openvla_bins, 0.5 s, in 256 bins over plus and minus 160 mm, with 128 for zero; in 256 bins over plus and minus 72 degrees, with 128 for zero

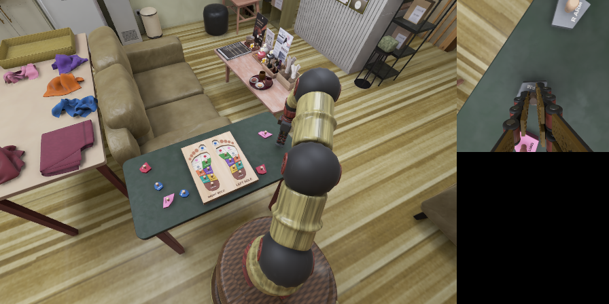R 300 -68 1171, 0 56 83, -44 74 -51, 11. Base. Camera 967, 0 -56 -83

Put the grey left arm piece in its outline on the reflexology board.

102 120 102 128 131 132 13 128 128 128
